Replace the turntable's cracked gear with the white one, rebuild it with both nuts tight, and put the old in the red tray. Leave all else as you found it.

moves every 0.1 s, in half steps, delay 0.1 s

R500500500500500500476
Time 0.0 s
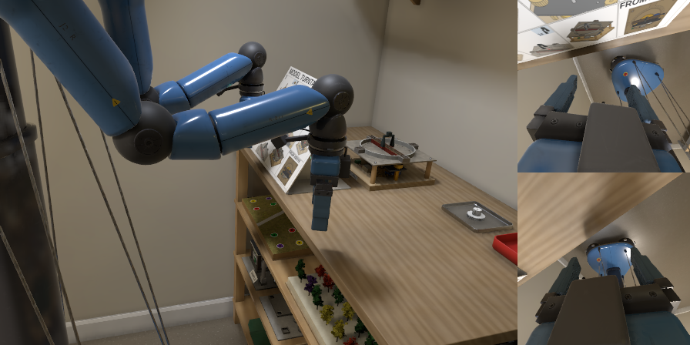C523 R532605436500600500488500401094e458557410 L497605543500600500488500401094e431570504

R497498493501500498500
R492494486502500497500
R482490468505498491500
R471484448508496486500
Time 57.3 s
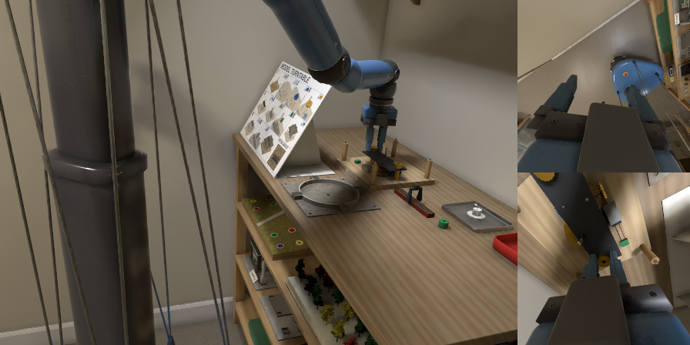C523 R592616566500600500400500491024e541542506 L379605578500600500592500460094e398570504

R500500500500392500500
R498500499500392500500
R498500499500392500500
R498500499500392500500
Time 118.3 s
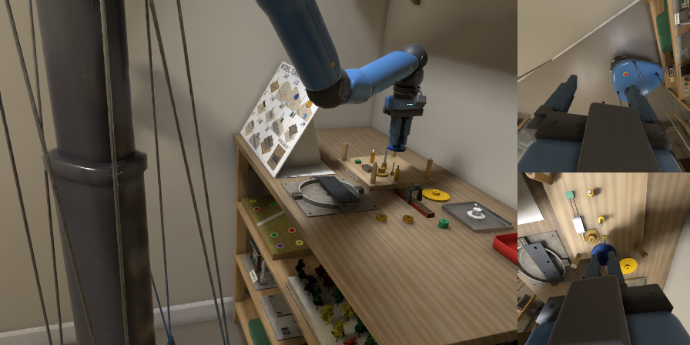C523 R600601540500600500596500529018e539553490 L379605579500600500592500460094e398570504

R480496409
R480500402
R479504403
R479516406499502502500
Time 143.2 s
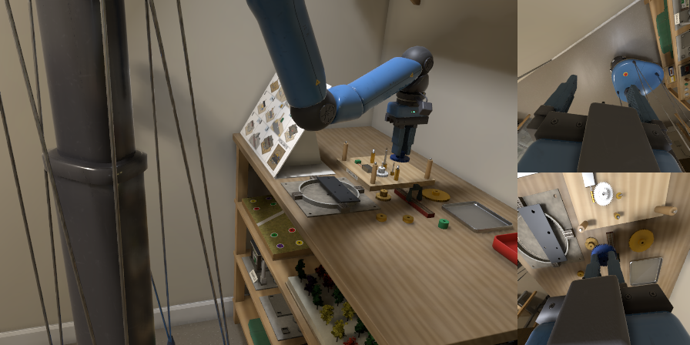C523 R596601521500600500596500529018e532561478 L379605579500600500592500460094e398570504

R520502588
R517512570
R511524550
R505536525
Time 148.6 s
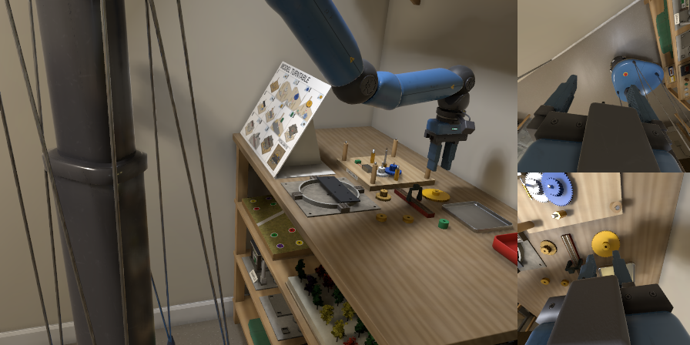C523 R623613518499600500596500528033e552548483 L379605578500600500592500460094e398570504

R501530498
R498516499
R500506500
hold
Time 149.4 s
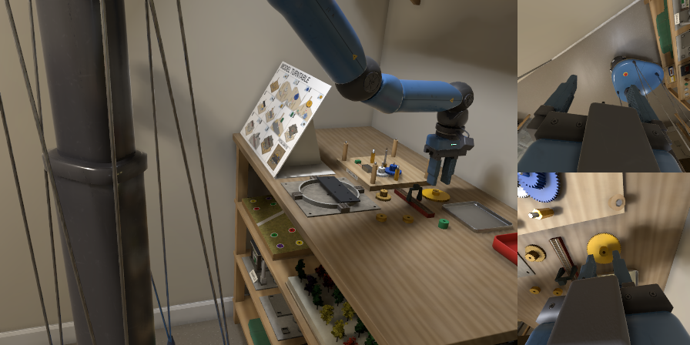C523 R624621517500600500596500528033e554546483 L379605579500600500592500460094e398570504

R502532501
R500524500
R500514500
R500506500
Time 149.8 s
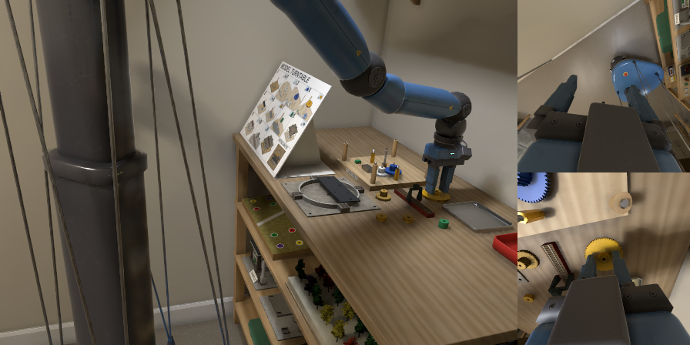C523 R624628517500600500596500528033e556544484 L379605579500600500592500460094e398570504

hold
hold
R500500500500500500467
hold
hold
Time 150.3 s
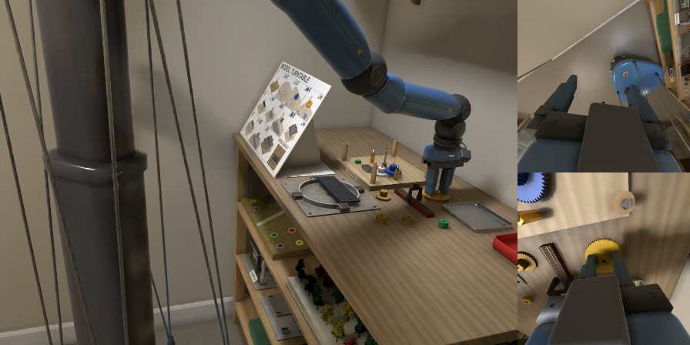C523 R624629517500600500596500528033e556543484 L379605579500600500592500460094e398570504

hold
hold
hold
hold
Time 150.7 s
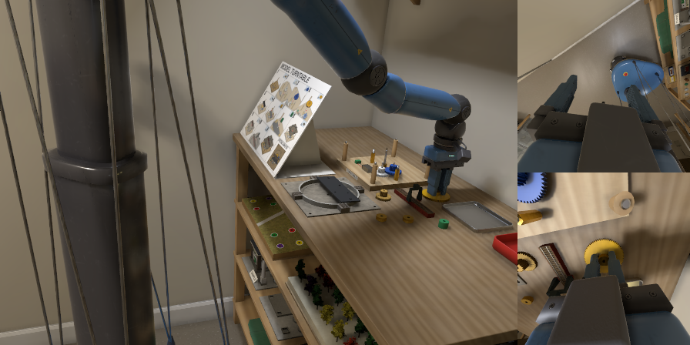C523 R624629517500600500596500528019e556543484 L379605579500600500592500460094e398570504

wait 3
R500486500
R499468502
R495442504
R492420509
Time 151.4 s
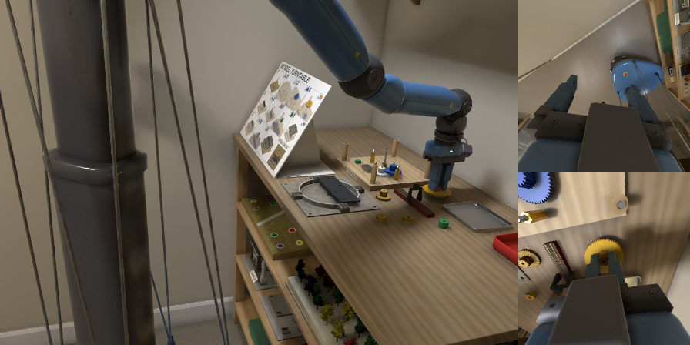C523 R624624518500600500596500528019e555545484 L380605579500600500592500460094e398570504

R483406523
R472406537
R459428557
R447454575
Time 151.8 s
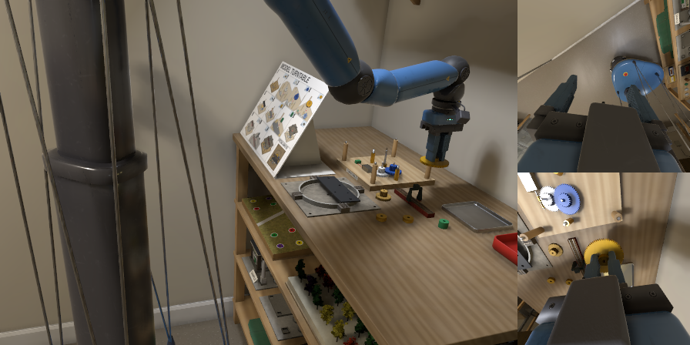C523 R620604524501600500596499528019e550549484 L379605578500600500592500460094e398570504

R439478584
R437494588
R440504583
R447508575
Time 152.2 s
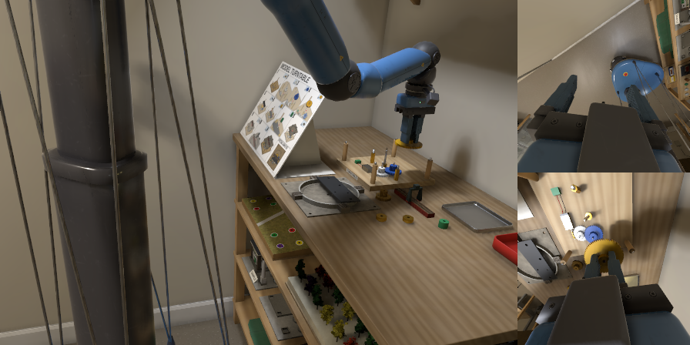C523 R606600543500600500596500528019e545549492 L379605579500600500592500460094e398570504

R458516559
R471522541
R484522521
R496516507
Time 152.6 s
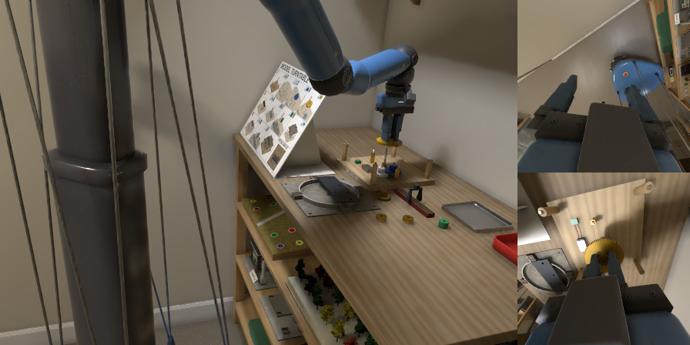C523 R598604554500600500596500528019e541548498 L379605579500600500592500460094e398570504

R500508500
hold
hold
hold
R498502499
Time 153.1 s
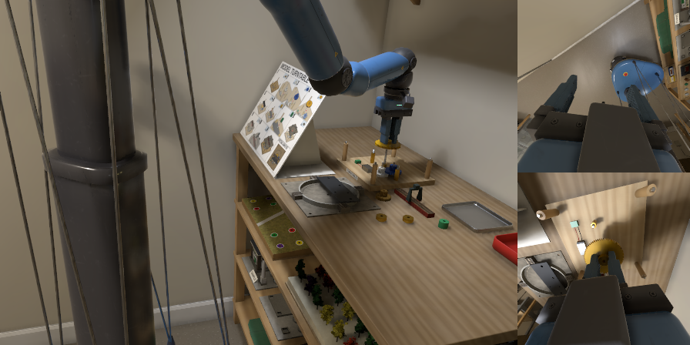C523 R598606554500600500596500528019e541548498 L379605578500600500592500460094e398570504

R499504497
R499506497
R499508497
R498510499
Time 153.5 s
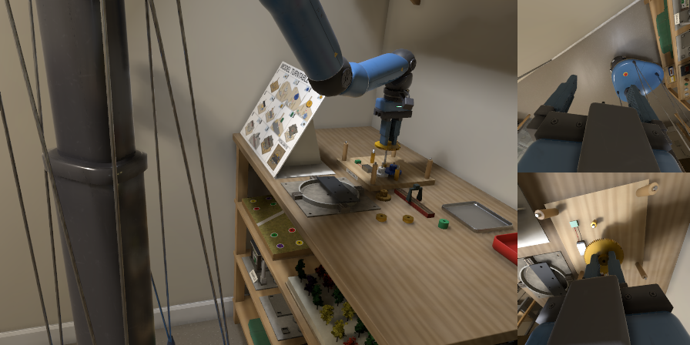C523 R598607554500600500596500528019e541548498 L379605579500600500592500460094e398570504

R500510500
R500512500
R500512500
R500510500
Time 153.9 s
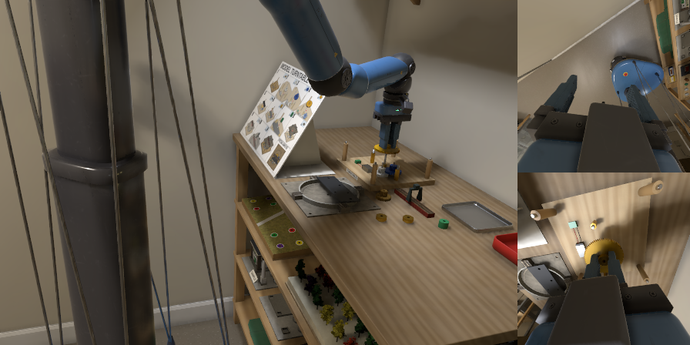C523 R598610554500600500596500528019e541548498 L379605579500600500592500460094e398570504

R500510500
R500510500
R500510500
R500508500
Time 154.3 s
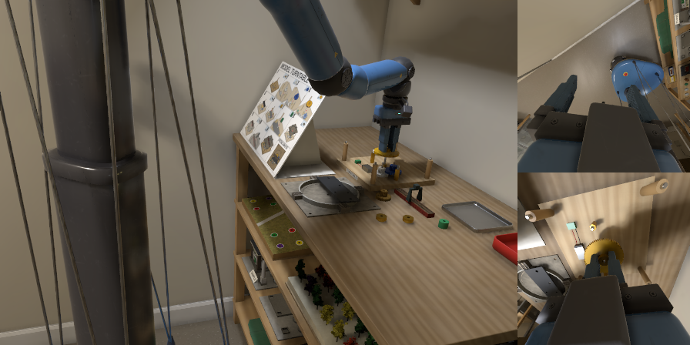C523 R598612554500600500596500528019e541548498 L379605579500600500592500460094e398570504

R500510500
R500510500
R498510499
R498510499
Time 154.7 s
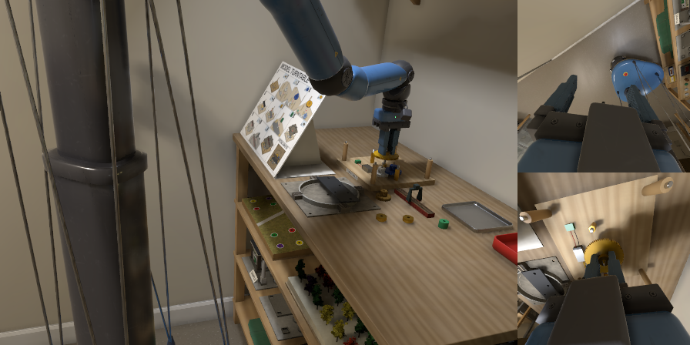C523 R598615554500600500596500528019e541547498 L379605579500600500592500460094e398570504

R499512497
R500510500
R500510500
R500510500
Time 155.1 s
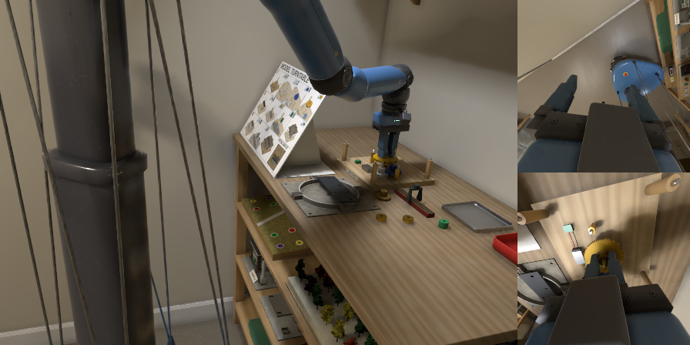C523 R598617554500600500596500528019e541547498 L379605579500600500592500460094e398570504

R500510500
R500510500
R498510499
R498510499
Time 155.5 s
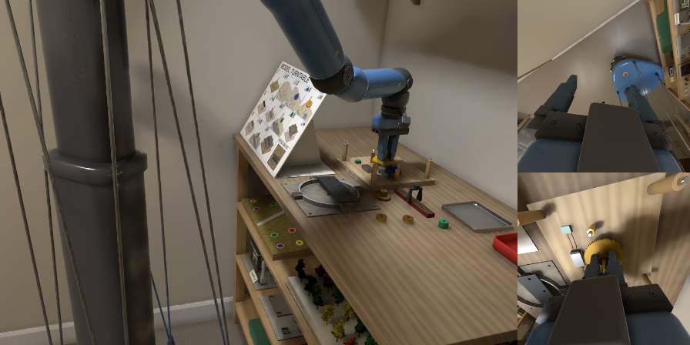C523 R598620554500600500596500528019e542547499 L379605579500600500592500460094e398570504

hold
hold
R501500498500498500514
hold
hold
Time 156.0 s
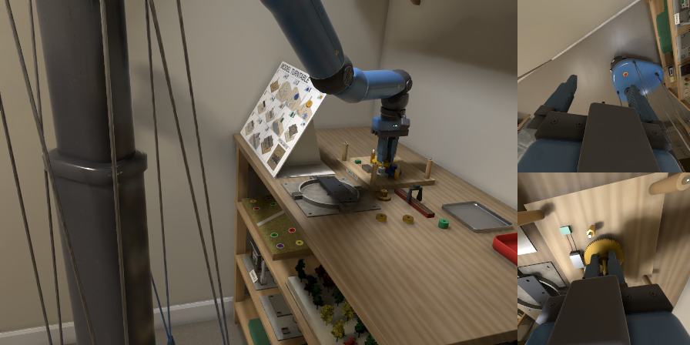C523 R598621554500600500596500529019e542547499 L379605579500600500592500460094e398570504

hold
hold
R500500500
hold
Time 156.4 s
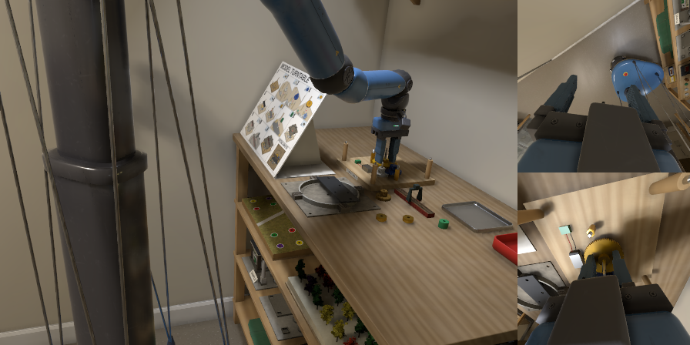C523 R598621554500600500596500529033e542547499 L379605579500600500592500460094e398570504

R500492500
R500482500
R498466499
R498452499
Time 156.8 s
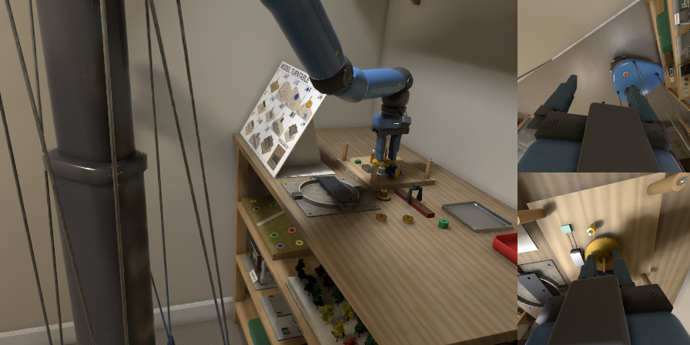C523 R598618554500600500596500529033e542547498 L379605579500600500592500460094e398570504

R500446500
R498448499
R485458486
R467472470500502500533
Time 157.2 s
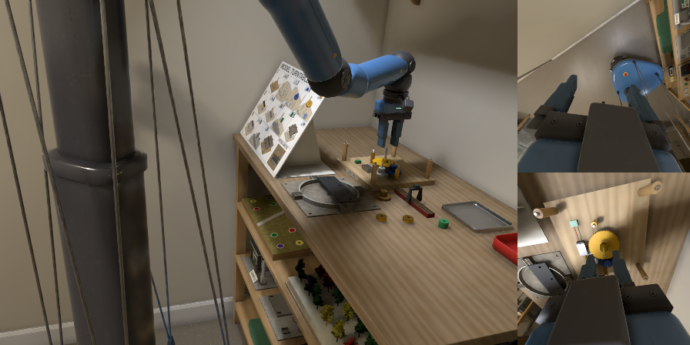C523 R597607553500600500596500529033e541548497 L379605579500600500592500460094e398570504

R449486451
R434494436
R426500429
R425502428
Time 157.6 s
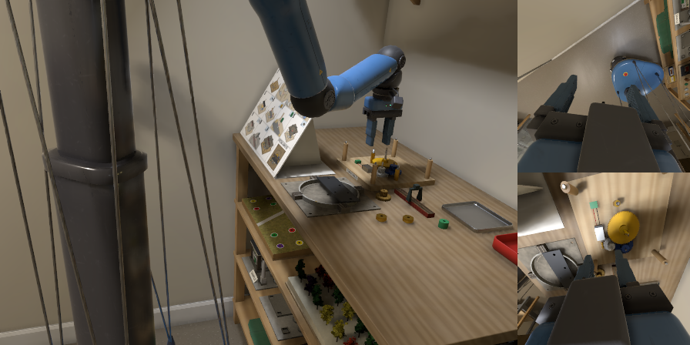C523 R585604542501600501596499528048e531558488 L379605579500600500592500460094e398570504

R426504429
R426508429
R428516430
R432524435499502502500
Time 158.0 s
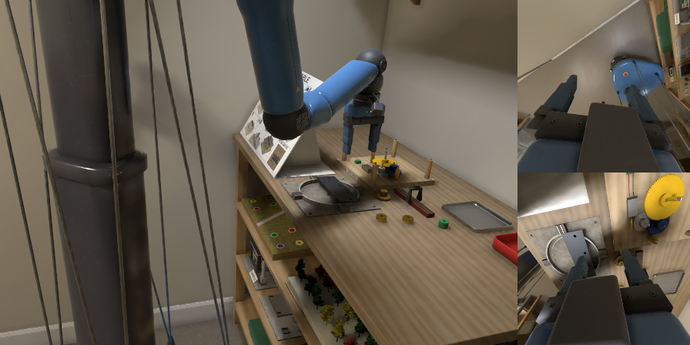C523 R569605526501600501596499528066e516567473 L379605579500600500592500460094e398570504

R443534445
R456544458
R472546473
R485542486
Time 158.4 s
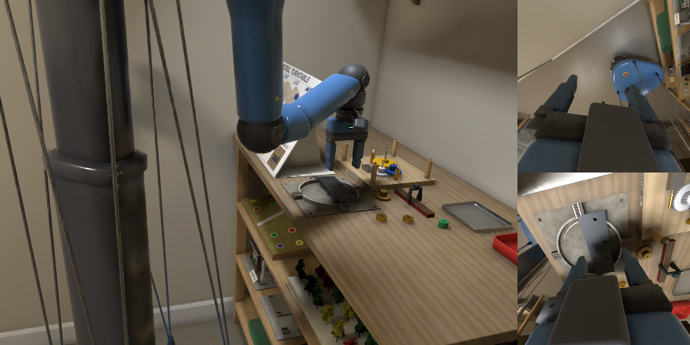C523 R558613515500600500596500527066e503570461 L379605578500600500592500460094e398570504

R494532494
R497520498
R498510499
hold
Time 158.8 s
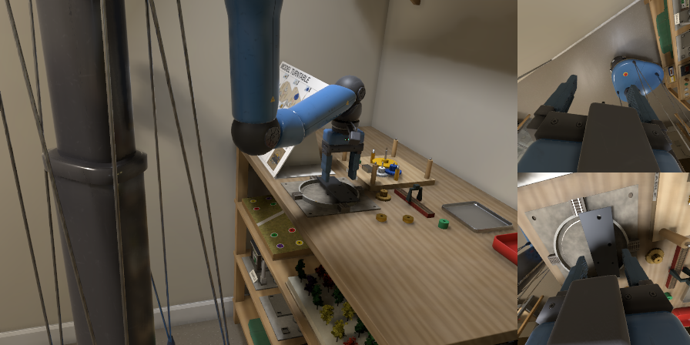C523 R556619514500600500596500527066e500570458 L379605579500600500592500460094e398570504

hold
hold
R502508501
R502520501
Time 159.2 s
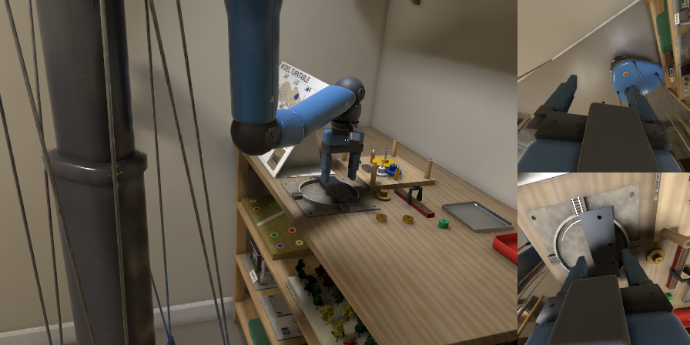C523 R556619514500600500596500527066e500570458 L379605578500600500592500460094e398570504

R501532498
R499536497500498500500
R500528500
R500516500
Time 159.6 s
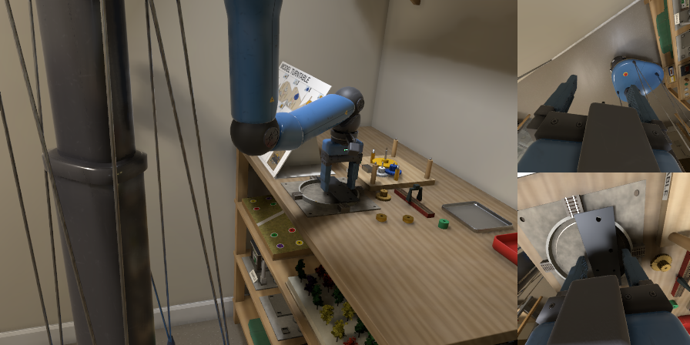C523 R556626514500600500596500528066e500570457 L379605579500600500592500460094e398570504

R500506500
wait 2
R500500500500500500460
R500500500500500500460
R500500500500500500460
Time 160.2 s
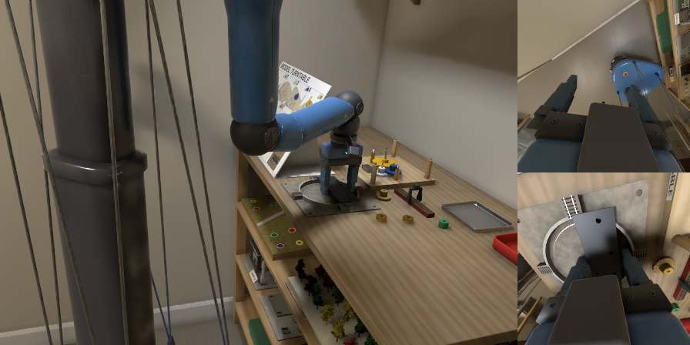C523 R556628514500600500596500528066e500570457 L379605579500600500592500460094e398570504

hold
R500500500500500500460
R500500500500500500490
R500500500500500500490
R500500500500500500490
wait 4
R500482500
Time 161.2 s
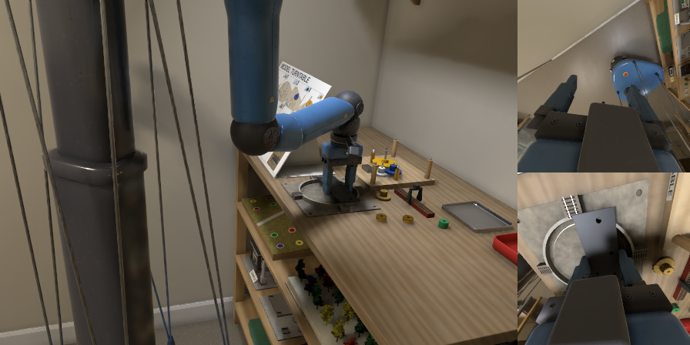C523 R556628514500600500596500528053e500570457 L379605579500600500592500460094e398570504

R500460500
R506438506
R513424513
R530424527
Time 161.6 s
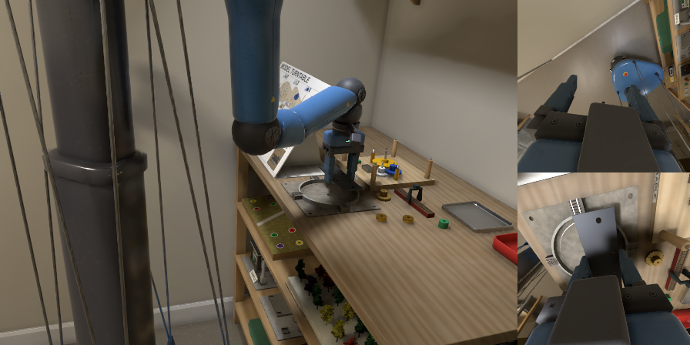C523 R557618515500600500596500528053e501570458 L379605578500600500592500460094e398570504

R547434542
R562454556
R569472563
R572484565
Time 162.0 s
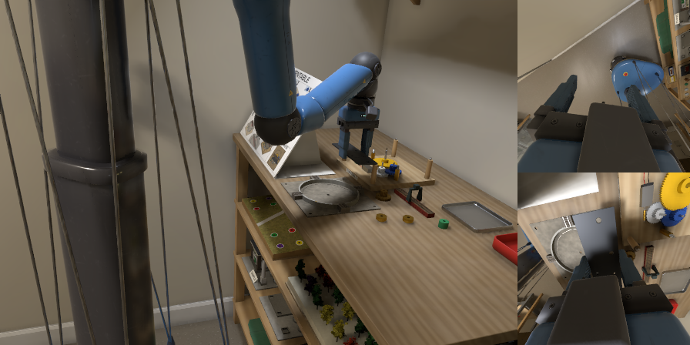C523 R568605525500600500596500528053e512568469 L379605578500600500592500460094e398570504

R572492565
R572498565
R570500561
R564500555
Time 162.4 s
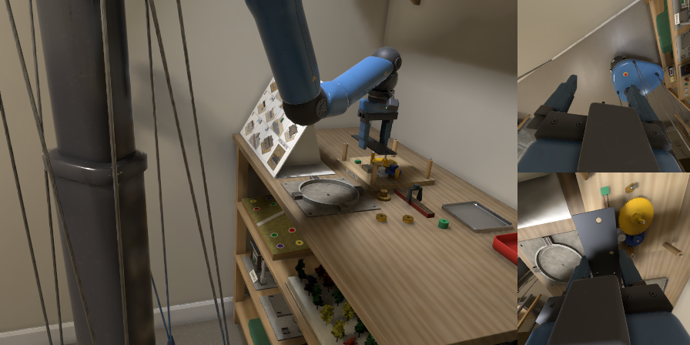C523 R584604539499600500596501528053e527561483 L379605579500600500592500460094e398570504

R554506549501498498500
R538516534
R521524518
R509522508
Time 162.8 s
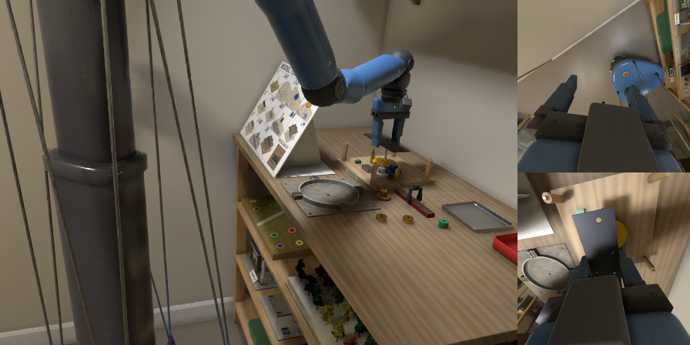C523 R595607549500600500596500529053e537553493 L380605579500600500592500460094e398570504

R502516501
R498508499
hold
hold
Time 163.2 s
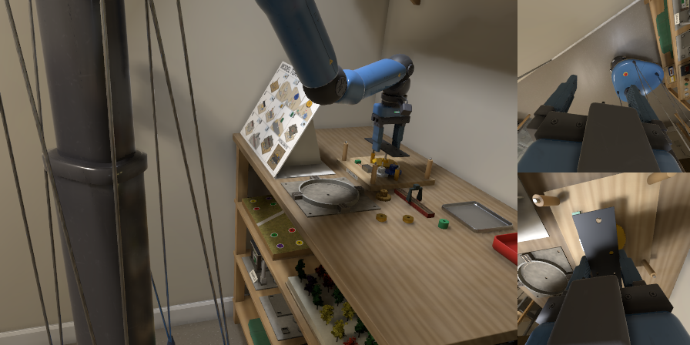C523 R595610549500600500596500529053e538552494 L379605578500600500592500460094e398570504

hold
R500502500
R500506500
R500508500
R498508499
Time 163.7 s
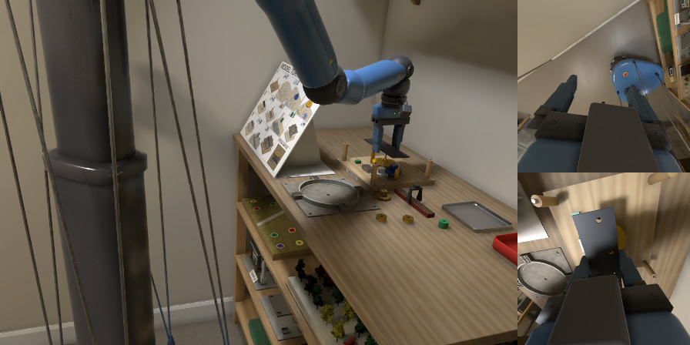C523 R595611549500600500596500529053e538552494 L379605579500600500592500460094e398570504

R498510499
R500512500
R500510500
R500510500
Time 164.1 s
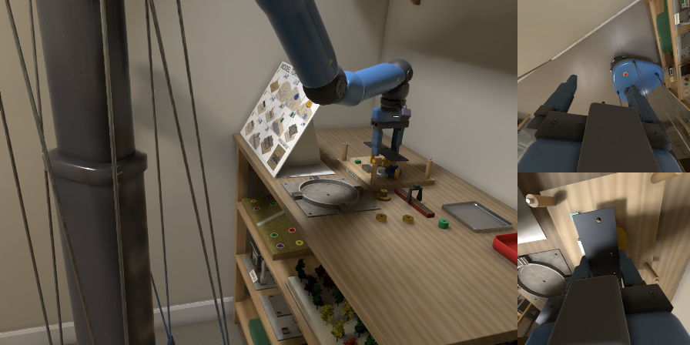C523 R595613549500600500596500529053e538552494 L379605579500600500592500460094e398570504

R500510500
R500510500
R500510500
R499510497
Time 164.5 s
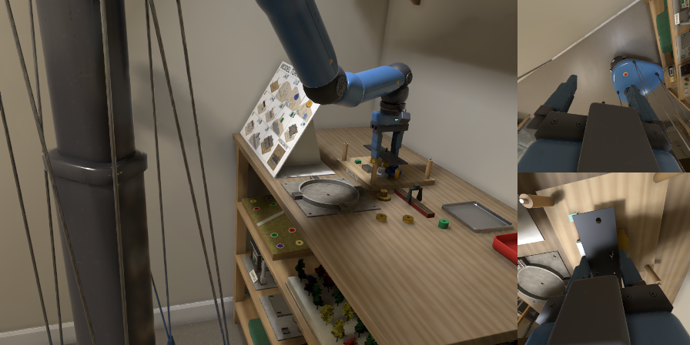C523 R595616549500600500596500529053e538552494 L379605579500600500592500460094e398570504

R501510498
R500510500
R500508500
R500510500
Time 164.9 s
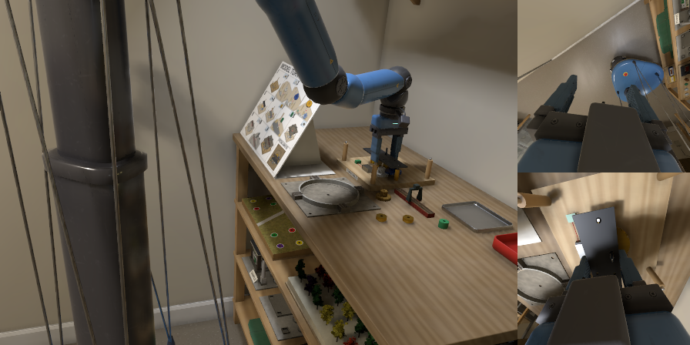C523 R595618549500600500596500529053e538552494 L379605579500600500592500460094e398570504

R500510500
R500508500
hold
hold
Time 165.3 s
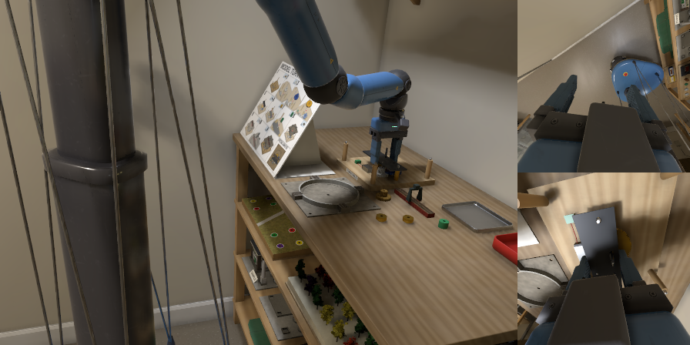C523 R595620549500600500596500529053e538551494 L379605579500600500592500460094e398570504

R500502500500500500513
hold
hold
hold
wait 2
